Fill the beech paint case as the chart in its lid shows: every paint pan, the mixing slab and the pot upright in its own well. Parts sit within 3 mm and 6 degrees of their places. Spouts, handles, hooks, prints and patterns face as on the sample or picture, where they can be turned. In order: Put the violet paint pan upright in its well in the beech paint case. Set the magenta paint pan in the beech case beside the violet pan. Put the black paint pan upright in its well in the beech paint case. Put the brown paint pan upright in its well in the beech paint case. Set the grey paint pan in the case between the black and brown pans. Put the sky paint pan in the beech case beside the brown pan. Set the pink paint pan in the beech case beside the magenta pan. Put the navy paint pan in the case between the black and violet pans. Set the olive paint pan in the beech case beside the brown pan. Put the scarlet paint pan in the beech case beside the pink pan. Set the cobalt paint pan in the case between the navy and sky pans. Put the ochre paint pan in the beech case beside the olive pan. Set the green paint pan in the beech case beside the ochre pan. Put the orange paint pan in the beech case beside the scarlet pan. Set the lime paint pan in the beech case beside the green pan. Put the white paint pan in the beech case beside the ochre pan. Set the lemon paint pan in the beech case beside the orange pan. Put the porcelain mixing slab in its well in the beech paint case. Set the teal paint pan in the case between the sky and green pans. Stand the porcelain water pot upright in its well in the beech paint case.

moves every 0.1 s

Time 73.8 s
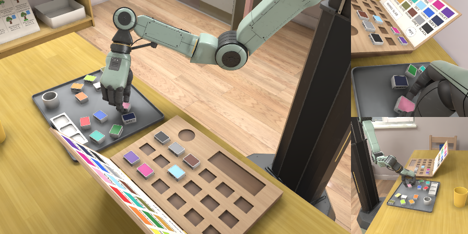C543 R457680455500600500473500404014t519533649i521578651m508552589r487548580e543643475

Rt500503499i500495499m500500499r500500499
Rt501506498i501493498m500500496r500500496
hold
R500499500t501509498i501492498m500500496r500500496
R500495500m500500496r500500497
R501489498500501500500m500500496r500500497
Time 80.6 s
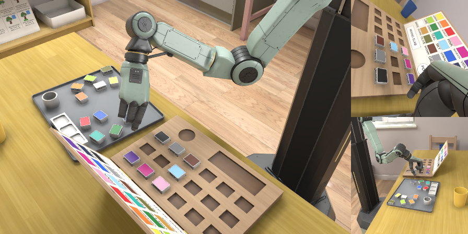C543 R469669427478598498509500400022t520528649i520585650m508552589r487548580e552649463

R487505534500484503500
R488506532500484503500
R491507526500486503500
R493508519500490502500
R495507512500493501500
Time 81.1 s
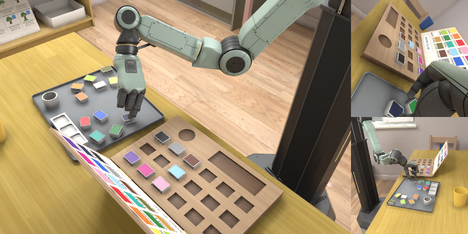C543 R463673441475596491533500406022t520528649i520585650m508552589r487548580e545644470

R498504505500496501500
R500502501
hold
hold
R500507500
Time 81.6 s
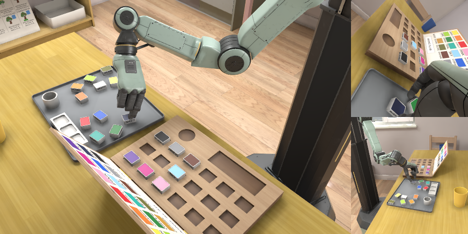C543 R463674441474596490536500407022t520528649i520585650m508552589r487548580e544644471

R500513500500501500500
R500513500
R500511500
R500508500
R500504500
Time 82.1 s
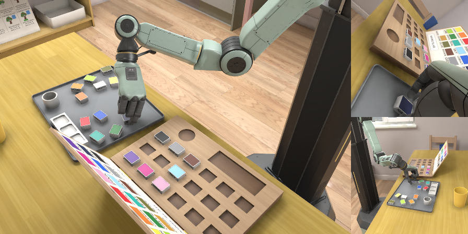C543 R463680441474596490535500406022t520528649i520585650m508552589r487548580e545645471

hold
R500501500
R500500500t500502500i500498500
Rt500505500i501495500
hold
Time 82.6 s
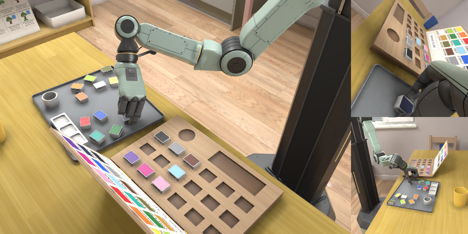C543 R463680441474596490535500406017t520531649i520582650m508552589r487548580e546645471

Rt500504500i501495500
Rt500504500i500495500
Rt500504500i500495500
Rt500501500i500498500
Rt500505498i500495498m500500498r500500498
Rt500506498i501494498m500500496r500500496
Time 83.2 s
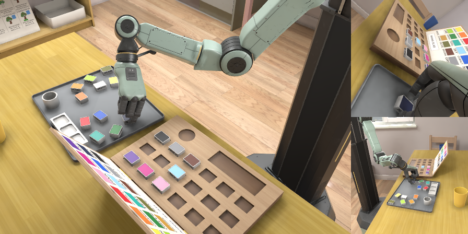C543 R463680441474596490535500406013t520533649i520578650m508552588r487549579e546645471

R500496500t500508498i501493498
R500491500500501500500m500500496r500500496
R501488498500505500500m500500496r500500497
R503487495500510500500i501493499m500500496r500500497
R505487490500514500500m500500496r500500497
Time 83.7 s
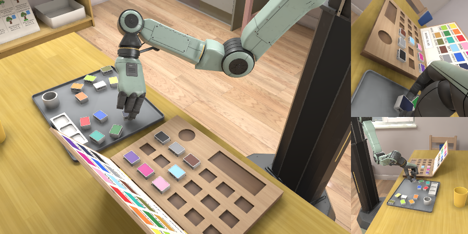C543 R463675441473596492527500404012t519534648i521578650m508552582r487549574e547646470

R507487485500517500500
R508489482500517500500t501507499m500501497r500501497
R509491481500517500500
R509493480500518500500
R509495480500518500500r499502499
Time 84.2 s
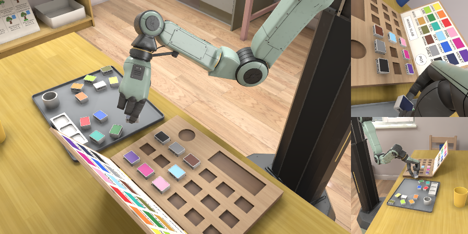C543 R468670431473596503491501400013t520534649i521578650m508553578r487550570e557651466

R509497480500517500500
R509498480499517501500
R509499479499518501500
R510500479500517500500
R510500479500517500500
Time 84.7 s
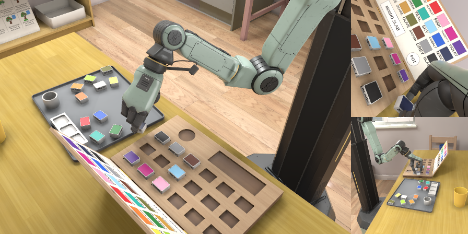C543 R474669420475596512459500409013t520534649i521578650m508553578r486551569e567655460

R509501480500517501500
R509502480500517500500
R509502480500517500500
R509504481500517500500
R508505483500515501500
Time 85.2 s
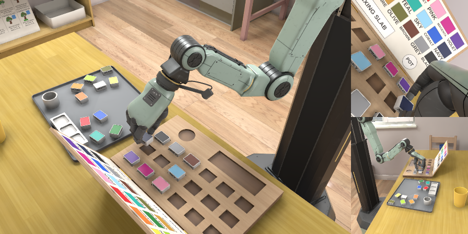C543 R478670410480596519433500425013t520534649i521578650m508553578r486551569e574657456

R505505487500512501500
R503506492500508500500
R502506496500504500500
R501505499
hold
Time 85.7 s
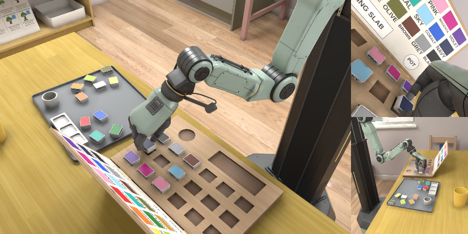C543 R480673406482596521424500435013t520534649i521578650m508553578r486551569e576657454

hold
hold
R500502500
R500504500500499500500
R500504500
R500504500
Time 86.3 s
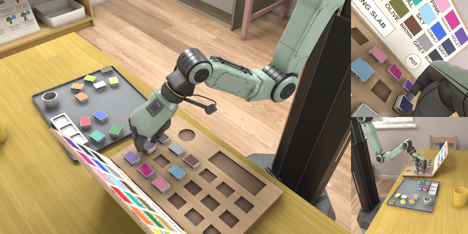C543 R480675406482596521425500434013t520534649i521578650m508553578r486551569e577658454

R500505500
R500506500
R500504500
hold
hold
R500501500501500500500t500504499i500496499
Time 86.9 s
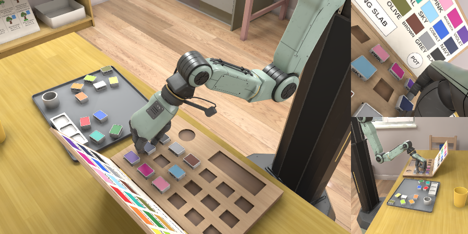C543 R480677406481596521425500434013t520534649i521578650m508553578r486551569e578658455

Rt500501500i500500501
Rt500499500i500501500
hold
Rt500499500i500502500
Rt500499500i500502500
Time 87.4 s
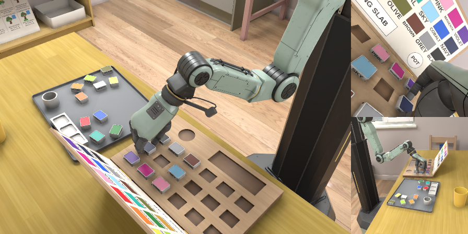C543 R480677406481596522425500434015t519532649i521579650m508553578r486551569e578658455

R500501500500500500500t500495500i499506500m500500501
Ri499507500m500501504r500498505
Rt500497500i499507500m500499507r500499506
Rm499499508r500499507
R499498500m499499506r501499506
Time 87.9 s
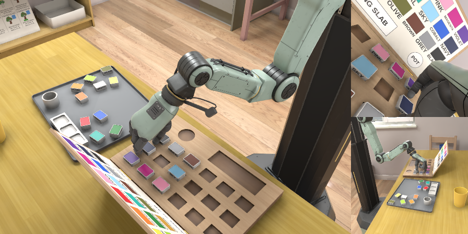C543 R480677406481596522425500434022t519528649i520586650m508552585r486550575e578658455

R499494500m500499504
R498489504499503500500i500498500m500500503
R495485511499508499500i500497500
R491485520499512499500r500500501
R486488529498515499500
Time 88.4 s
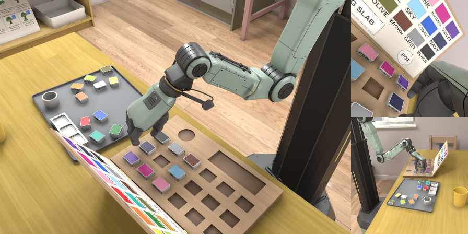C543 R478671411484596522418500442022t519528649i520585650m508552589r487549579e575657454

R484492534498517498500
R483494535498518498500
R483497535498518499500
R483499536498518500500
R484499536498517500500
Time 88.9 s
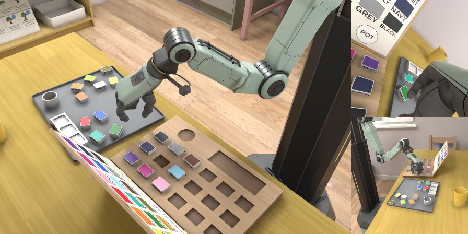C543 R469668430494598520404500473021t519528649i520585650m508552589r487549580e569656456

R484499536498517500500
R484500536497518500500
R484500536497518500500
R483500536498518500500
R483500536498518500500
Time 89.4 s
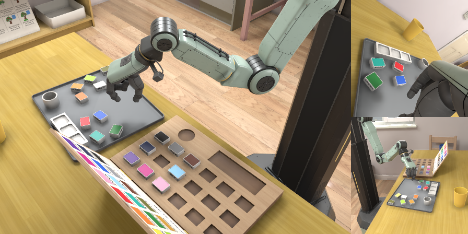C543 R460668450501599516400500507021t519528649i520585650m508552589r487549580e563654460

R484499536498517501500
R484500536498517501500
R484500536498518501500
R485500536498518501500
R484499536498517502500
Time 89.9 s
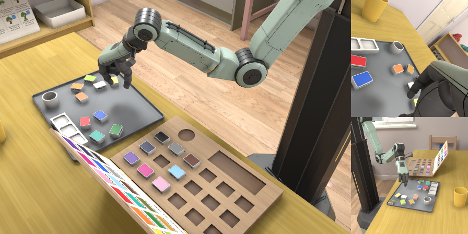C543 R451668470505599509408501539021t519528649i520585650m508552589r487549580e554650464

R484499536498517502500
R484500536498517502500
R485501536499518502500
R485502536499518502500
R484503535499518502500
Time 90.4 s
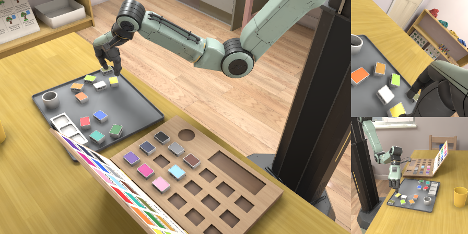C543 R443669490504600504426500568021t519528649i520585650m508552589r487549580e545644469

R485504534499517502500
R487506532499516503500
R489507527499514503500
R492508519499510502500
R495507512500506501500
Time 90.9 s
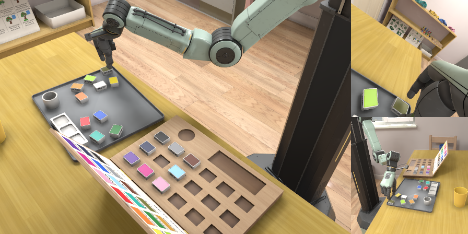C543 R436672505501600500448501585021t519528649i520585650m508552589r487549580e537638474

R498504505501503501500
R499502501500502501500
hold
hold
R500507501
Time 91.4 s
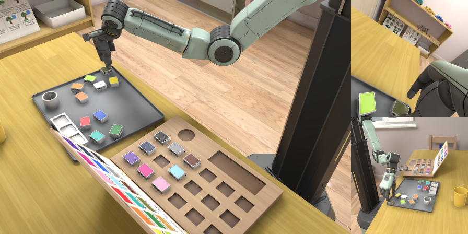C543 R435674507500600500451500587021t519528649i520585650m508552589r487549580e536638474

R500514501
R500514501
R500509501
R500505502
R499502502
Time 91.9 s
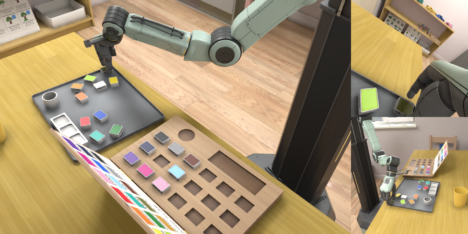C543 R435680507500600500451500587021t519528649i520585650m508552589r487549580e537639475

R498501502
R498501502
R499501502
R500501501
R501501500
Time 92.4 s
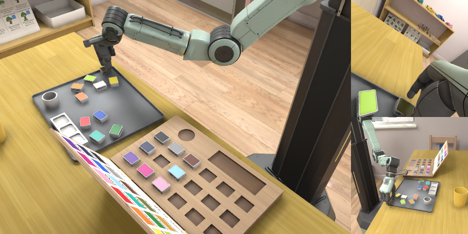C543 R434680508500600500451500587021t519528649i520585650m508552589r487549580e537638475

Rt500503500i500497500
Rt500506500i500494500
hold
Rt500502500i500494500
Rt500503499i500498499
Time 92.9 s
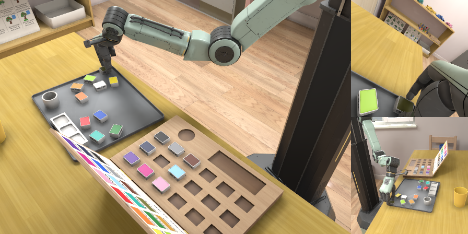C543 R434680508500600500451500587015t519532649i520579650m508552589r487549580e537638475

Rt501506498i501495498m500500498r500500498
R500499500t501507498i501495498m500500496r500500496
R500495500i501495499
R500489500m500500496r500500496
R502479497500497500500m500500496r500500497
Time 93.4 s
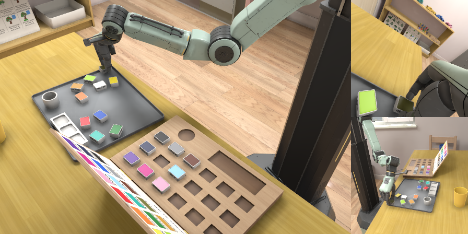C543 R434678508500600500451500587013t520533648i521578650m508552585r487549576e537638475

R505471492500493500500m500500496r500500497
R513470481500489500500i500494499m500500496r500500497
R522474469500485499500
R527482461500483499500m500501497r500501497
R529490457500483499500
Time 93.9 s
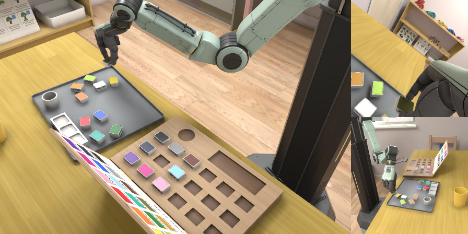C543 R443664496500600500433500574013t520533648i520578650m508553580r487549571e544644472

R530497456500483499500
R530500456500483500500m500500499r499501499
R530501456499483499500
R530501456499483499500
R530501456499483499500
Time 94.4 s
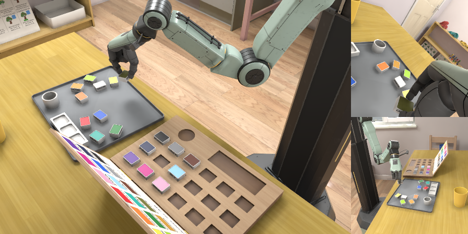C543 R459663472499600501413499549013t520533648i520578650m508553578r486551569e560653465

R531501456499483499500
R530500456500483499500
R530501456500483499500
R530501455499483499500
R530501455499483499500
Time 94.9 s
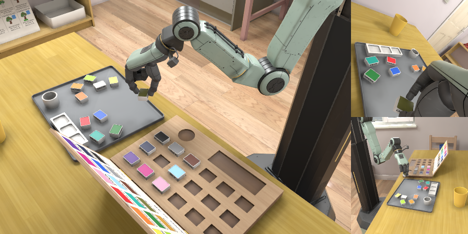C543 R476663448499600501402499519013t520533648i520578650m508553578r486551569e574658462

R530501456499483499500
R530501456499483499500
R531501456499483499500
R530500456499483499500
R530500455499482499500
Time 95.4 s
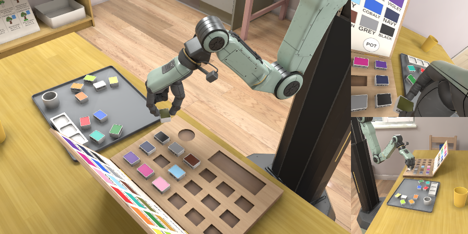C543 R493663425500600501401500487013t520533648i520578650m508553578r486551569e583660460

R530501455499482499500
R530502456499483499500
R530502456499483500500
R530504455499483500500
R530507456499483499500
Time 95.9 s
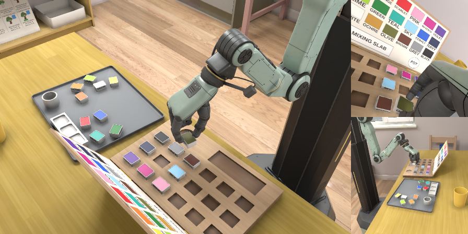C543 R509664401499600501410500456013t520533648i520578650m508553578r486551569e589660458

R528511459499484499500
R524514464499485499500
R518517474499488499500
R511518484499492499500
R505514493499496499500
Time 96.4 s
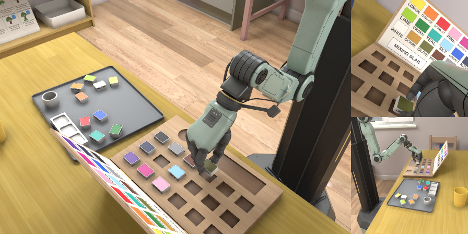C543 R521671385500600501423501436013t520533648i520578650m508553578r486551569e592661458

R501507498499498500500
hold
hold
hold
R499502500499503500500
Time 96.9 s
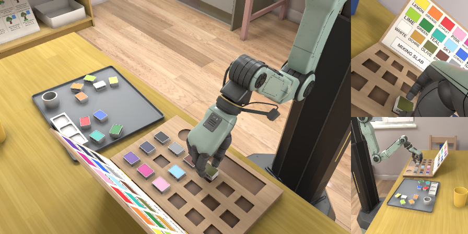C543 R521673384500600500424500434013t520533648i520578650m508553578r486551569e593661459

R497504501499506499500
R498505501
R499504500t499505499
R500506500
R500506500
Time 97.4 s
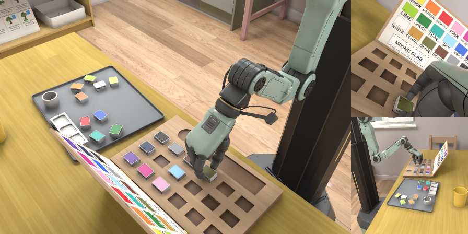C543 R520675384501600499421500439013t519533648i520578650m508553578r486551569e594661460

R500504500
hold
hold
Rt500503499i500497499
Rt500501500i500500501
Rt500499500i500501500
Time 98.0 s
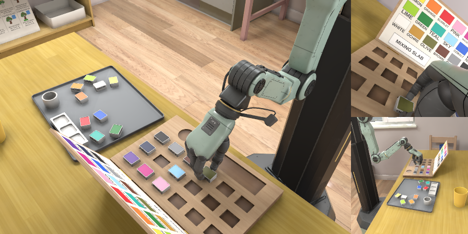C543 R520677384501600499421500439014t519533648i520578650m508553578r486551569e594661460

hold
R500501500t500499500i500501500
Rt500499500i500502500
Rt500496500i499505500
Rt500497500
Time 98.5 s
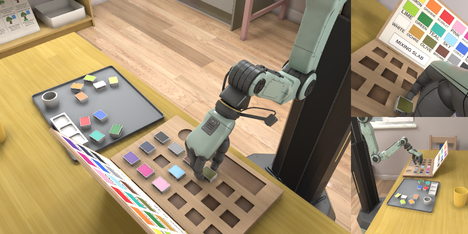C543 R520677384501600499421500439017t519530648i520580650m508553578r486551569e594661460

Rt500498500i499505500
hold
R500498500t500501500
R500493500
R494487503501497501500m500499503r500499503
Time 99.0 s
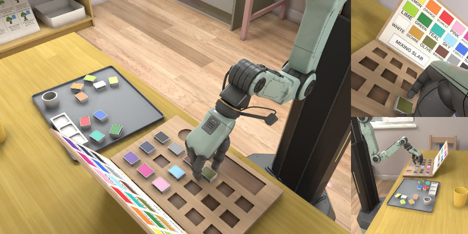C543 R520676384501600499421500439021t519529648i520585650m508553578r486551569e594661460

R484483509502493501500t501500500i500499500m500500507r500499506
R472484516502489502500t501496500i500503500m500499508r501498508
R462488521503485502500t501494500i500505500m500500507
R456493525503484503500m500499504r500499504
R454497526502484503500i500502500m500500503r500500503
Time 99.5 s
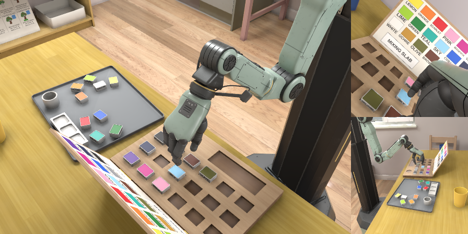C543 R506669392497600503435500424026t520525649i520588650m508552587r487548577e582659456

R455499527502483503500
R455499527503483504500t500499500m500501502
R454500527502483504500
R454500527502483504500
R454500527502484505500
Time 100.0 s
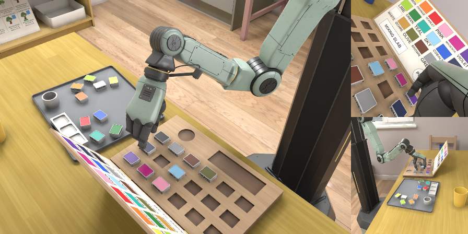C543 R478668408489599504466500406029t520523648i520589650m508552590r487548580e562653457

R454500526501484505500
R455500527501483504500
R455500527501483505500
R455500526500484505500
R458501525500485504500
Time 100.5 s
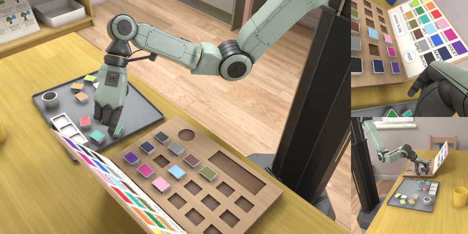C543 R452669423480598500497500400029t519523648i520589650m508552590r487548580e540641462

R462503524500486504500
R466504521500488504500
R470505518500489504500
R474507516500490503500
R478508513500491503500
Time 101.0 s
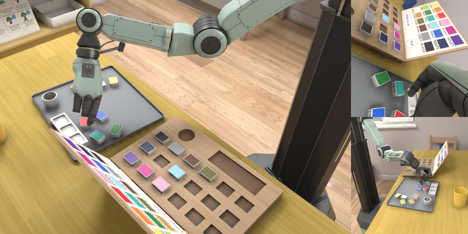C543 R434671433475597494521499402029t520523648i520589650m508552590r487548580e522624467

R485507509500494502500
R493506504500497501500
R498503501
R500501500
hold
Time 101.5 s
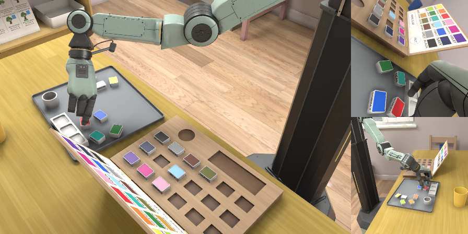C543 R429674436474596492527499404029t520523648i520589650m508552590r487548580e517617468

hold
hold
R500506500
R500512501501499500500
R500513501
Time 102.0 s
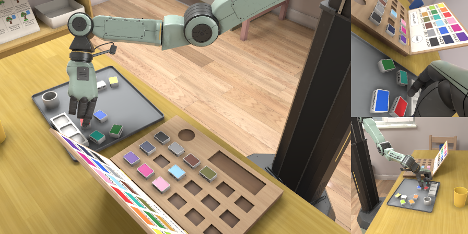C543 R429677436474596493527500404029t520523648i520589650m508552590r487548580e517617468

R500511500
R500508500
R500504500
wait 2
Rt500501500i500498500
Rt500505500i500495500
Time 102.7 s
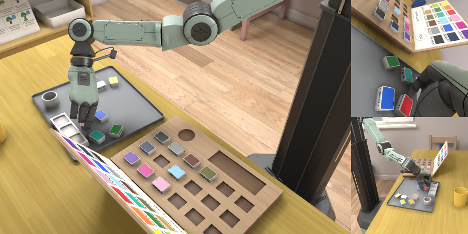C543 R429680436474596493527500404029t520523648i520589650m508552590r487548580e517616468

hold
Ri500495500
Rt500503500i500495500
Rt500503500i500495500
Rt500501500i500498500
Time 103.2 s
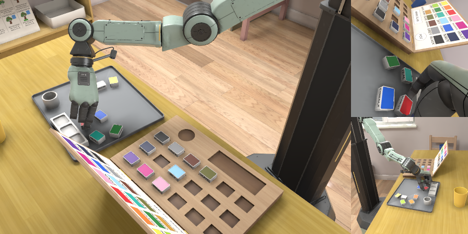C543 R429680436474596493527500404021t520527649i520584650m508552590r487548580e517616468

Rt500505499i501495499m500500498r500500498
Ri501494498m500499496r500500496
R501495500t500508499i501492499
R502489498i501493499m500500496r500500496
R507482493500498500500m500500496r500500497
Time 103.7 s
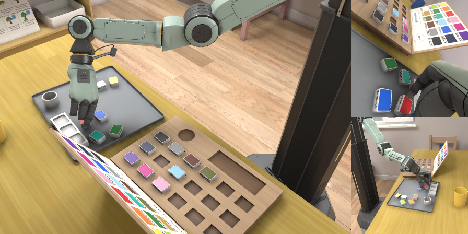C543 R430677436474596493528500404020t519528649i520582650m508552585r487549575e517617468

R514478486500496500500t501507499m500500496r500500497
R523479476500495500500m500500496r500500497
R532484468500494500500
R537491463500493500500m500501497r500501497
R537496462499493499500
